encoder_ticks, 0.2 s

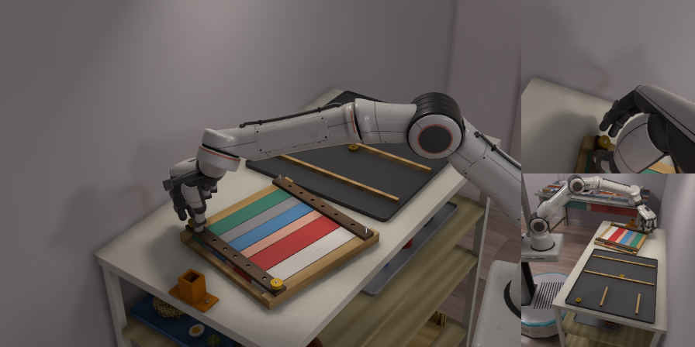R joints -14 41 64 -56 65 53, 835 88 61, 3 -2 -100, 76 -64 4, 36, tips 22 37 177, 34 94 178, 9 94 178, -14 58 89, -31 57 80. Torso joints 378. Base. Camera 121 1349 1132, 33 -77 -55, -93 -37 -4
1888,2520,2773,1411,2792,2651,36,22,37,177,34,94,178,9,94,178,-14,58,89,-31,57,80,378,0,0,2048

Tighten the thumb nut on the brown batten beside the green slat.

1887,2519,2774,1411,2790,2653,35,22,37,177,34,94,178,9,94,178,-14,58,92,-30,57,82,378,0,0,2048
